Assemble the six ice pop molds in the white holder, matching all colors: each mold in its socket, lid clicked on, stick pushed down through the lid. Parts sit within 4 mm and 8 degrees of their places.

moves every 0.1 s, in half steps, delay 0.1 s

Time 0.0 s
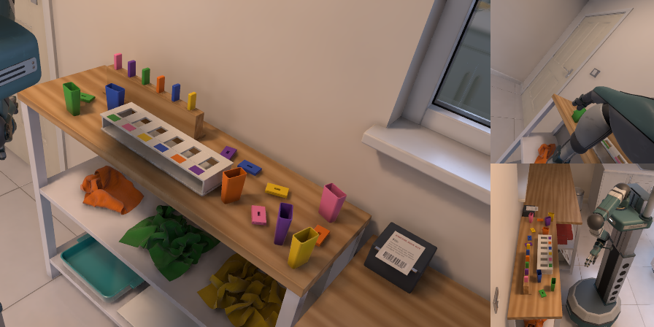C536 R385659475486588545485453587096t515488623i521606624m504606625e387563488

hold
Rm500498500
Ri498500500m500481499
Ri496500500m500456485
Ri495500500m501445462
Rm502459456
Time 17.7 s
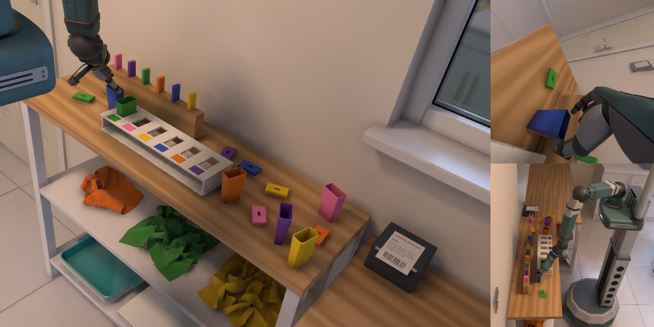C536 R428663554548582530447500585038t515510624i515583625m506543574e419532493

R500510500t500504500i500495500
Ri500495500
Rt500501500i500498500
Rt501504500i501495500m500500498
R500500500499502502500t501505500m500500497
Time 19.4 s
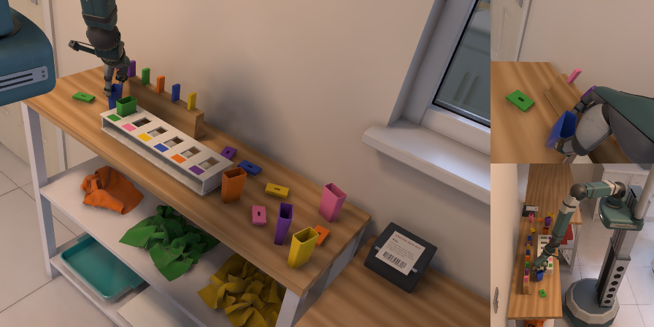C536 R429665554484599507537500593034t516513624i515579625m506545566e425531492

R503500497507524517500
R502494499
R502470499
R503440497
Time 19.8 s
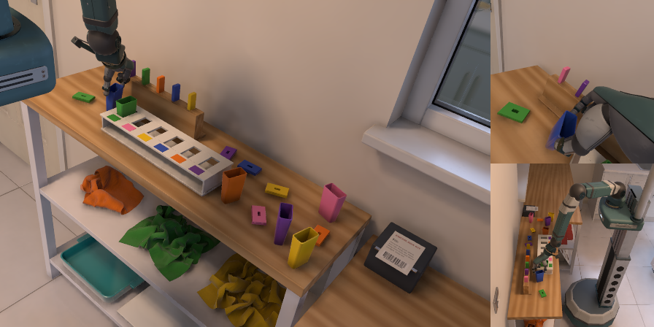C536 R429663554478597512547500588034t516513624i515579625m506545566e426529492

R511414488499500498500
R519402480499500496500
R533408465499502496500t499506500i501494500m500500499
R548422450499506496500
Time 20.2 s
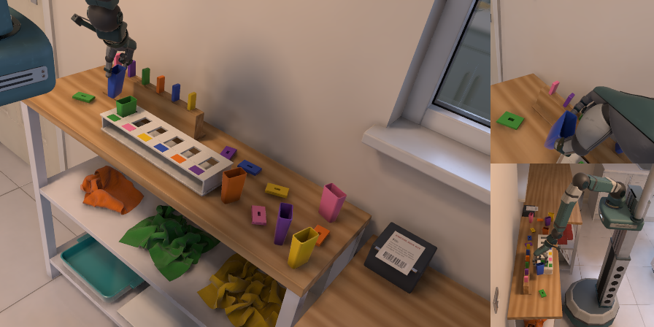C536 R433644550480597512548499588034t516513624i515579625m506545566e427511486

R562446435497510497500
R570470427497512497500
R575494423496514495500
R577510423496514495500
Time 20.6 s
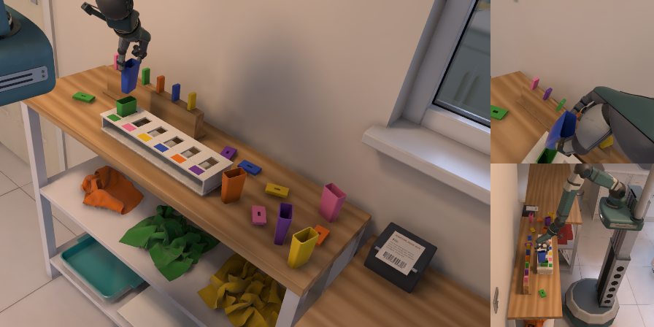C536 R447637535484598512555499584034t515513625i515579625m506545565e435502479

R577520423496516495500
R579524422496516495500
R579526422496518495500
R576530421497518497500
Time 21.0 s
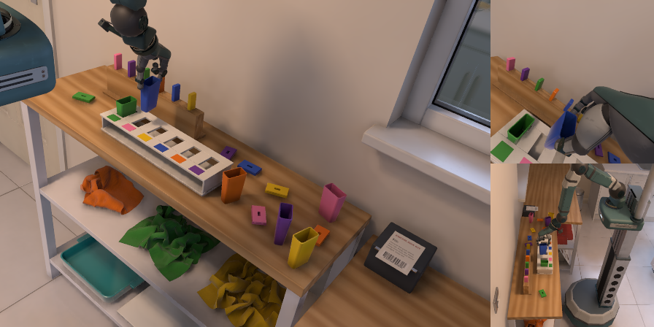C536 R463641520488599511564499577034t515513625i515579625m506545565e447503476

R572530426497518497500
R565530432497516497500
R550528450498514499500
R534522467499510498500
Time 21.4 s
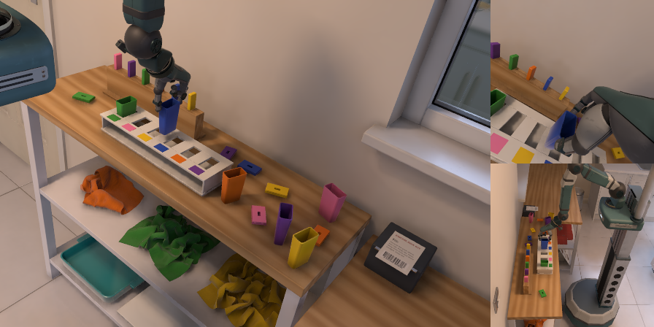C536 R476648507491599511573499568034t515513625i515579625m506545565e457508472

R518514482
hold
R503500497
hold
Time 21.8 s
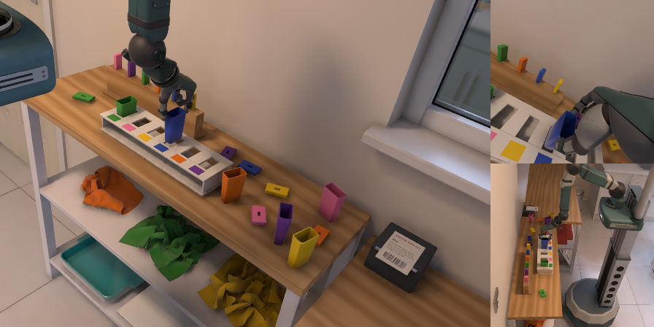C536 R478649504492599511574499567034t515513625i515579625m506545565e460510471

hold
R500500500
R500504500
R502514499501502502500
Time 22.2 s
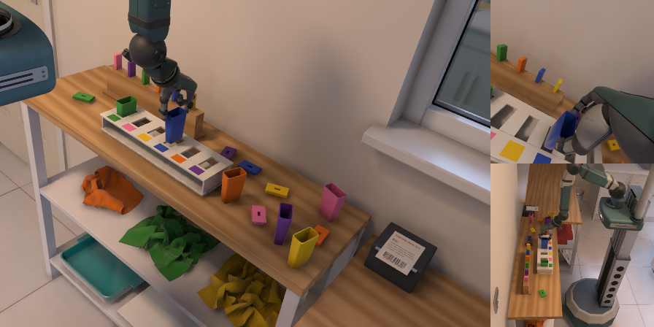C536 R478650504492599511574499567034t515513625i515579625m506545565e460510471

R502526499501504502500t501506499
R502538499501504502500
R498544501502502501500
R496544501
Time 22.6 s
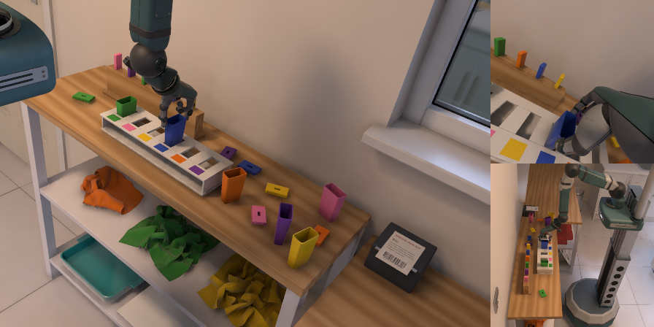C536 R478657504491599512576499565033t515513624i515579625m506545565e462517473

R497536503502500499500
R499522502502500499500
R498508501
hold
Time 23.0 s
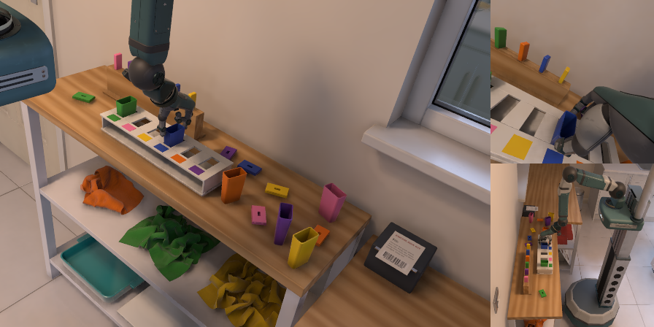C536 R478662505491599513576498565033t515513624i515579625m506545565e462523475

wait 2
R500502500t500503500i500497500
Rt500499500i500499500
R500500500t500498500i500502500
R500494500t500496500i500504500
R501474498t500496500i500504500
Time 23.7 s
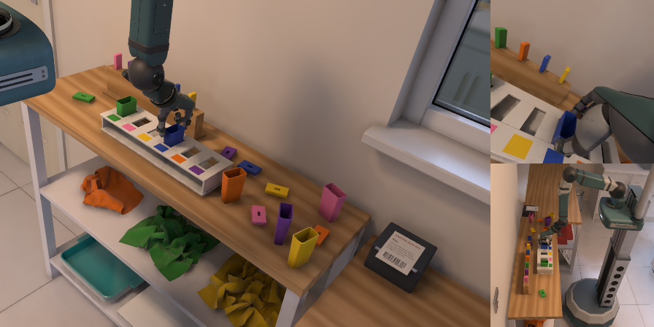C536 R478662505491599513576498565036t515512624i515580625m506545565e462523475

R506456492t500498500i500502500m500500501
R529456472497504497500t500497500i500504500m500499505
R554470450494508495500m500500506
R571488437492508494500m500500506
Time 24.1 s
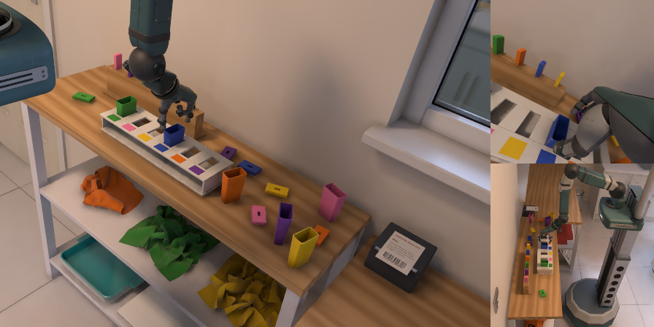C536 R482654501493599512577498564041t515508624i515585626m506544568e465515469

R574502432489508493500m500500504
R575512431489506491500m500499503
R575516431487504491500
R575518431488504493500m500500501
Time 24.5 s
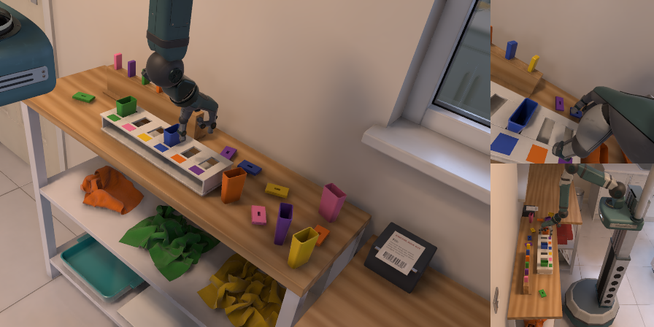C536 R497655487499600505580498560043t515507624i515586625m506543573e474516460

R575516431488506493500
R568514436490506495500
R560514442491506497500
R547512455493506498500
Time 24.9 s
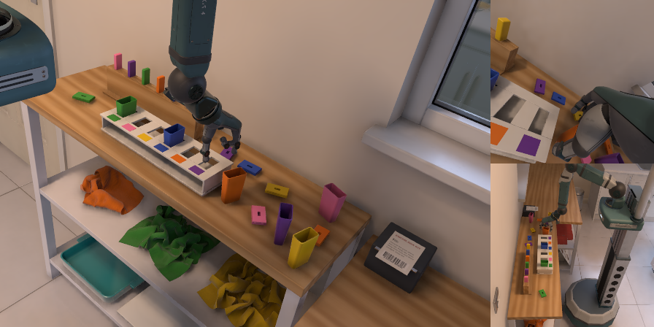C536 R512658474502600497582500557043t515507624i515586625m506543574e482518451

R534508467498506499500
R520502482
hold
hold
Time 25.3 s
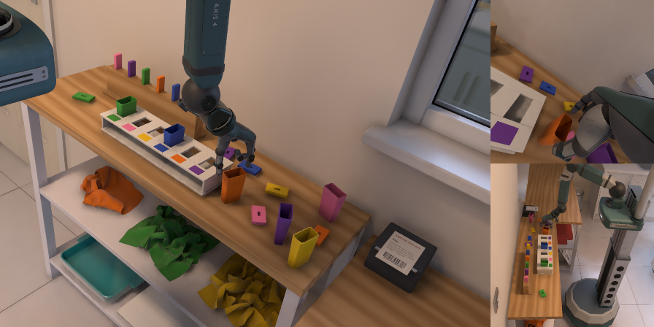C536 R518660468503600495584500554043t515507624i515586625m506544574e484520447

hold
R500510500500498500500t500505500i500495500
R501520502
R501522502t500505500i500495500
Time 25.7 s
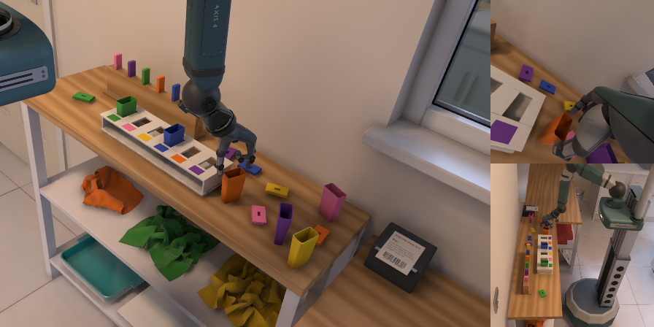C536 R518662468503600494584500554038t515510624i515583626m506544574e484522448

R501518502t500504500i500495500
Rt500504500i500495500
R500504500i500495500
Rt500501500i500498500
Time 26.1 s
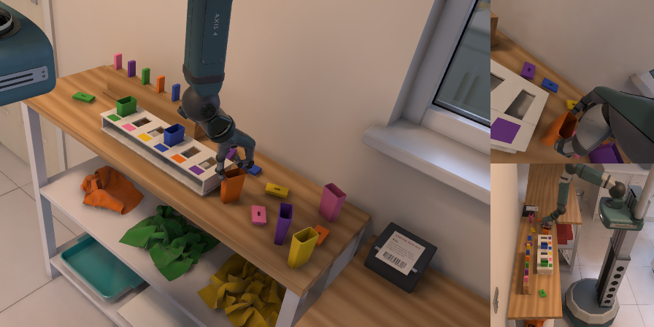C536 R518664469503600494584500555034t515513624i515579626m506544574e485524448

Rt500505500i500495500m500500498
R500500500500500500500m500500497
Rt501507499i501493499m500500497
R500496500m500500497
R498474501m500500497
R495448504500498500500t500507500m500500497
